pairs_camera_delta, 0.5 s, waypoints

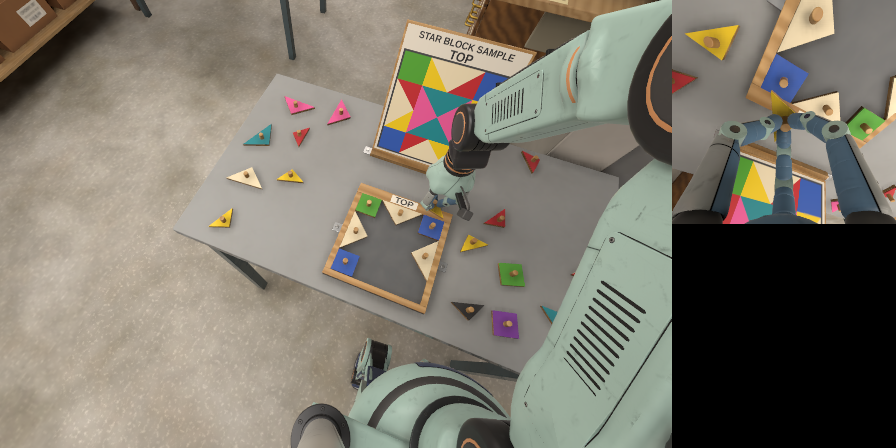R 235 -54 708, 1 39 92, -92 -36 17, 7, tips 0 -11 146, 12 7 146, -9 5 146. Base. Head 21 67. Camera 714, 0 -39 -92

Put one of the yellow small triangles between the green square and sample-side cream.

position x=-108 y=+11 z=+13 rotation rx=-0.4 ry=-6.2 rz=-13.8 grip=-7 thumb thumb_x=+0 thumb_y=+10 thumb_z=-5 index index_x=-13 index_y=-8 index_z=-8 middle middle_x=+13 middle_y=-7 middle_z=-8
